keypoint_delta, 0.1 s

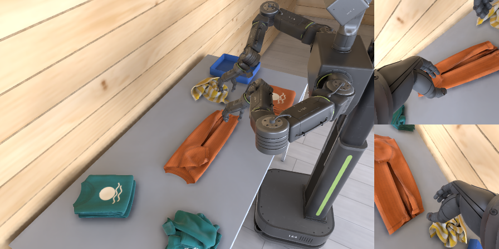R 163 809 1107, 0 100 0, -100 0 5, 37, tips 12 15 105, 18 64 105, 4 64 105, -10 65 102, -24 66 92. L 165 799 887, 1 100 1, 96 0 -28, 36, tips 13 -15 105, 18 -64 105, 3 -64 105, -10 -65 102, -23 -66 91. Base. Camera 981, -3 68 73, 100 5 0

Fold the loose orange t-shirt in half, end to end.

R493511504502500510494499490t500499500i500500500m500500500r500500500l500500500 L514512530505500503494500494t500500500i500500500m500500500r500500500l500500500 B500500500
